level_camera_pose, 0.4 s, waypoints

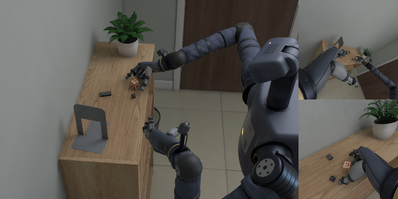R -65 1120 1393, -60 64 -49, -64 0 77, 64, tips 15 -8 124, 15 99 126, 6 43 74, -10 40 66, -21 39 59. L 58 888 901, 27 23 93, 96 -11 -25, 96, tips 15 12 123, 21 -106 124, 4 -106 125, -13 -107 122, -28 -104 102. Camera 1150, 0 66 75, 100 0 0
R484780598440564451436500577064t500500500i500500500m500500500r500500500l500500500 L514722475527523593596489475096t500500500i500500500m500500500r500500500l500500500

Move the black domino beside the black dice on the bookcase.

R474773594441573467453502588032t500524483i500479482m500501499l500500501
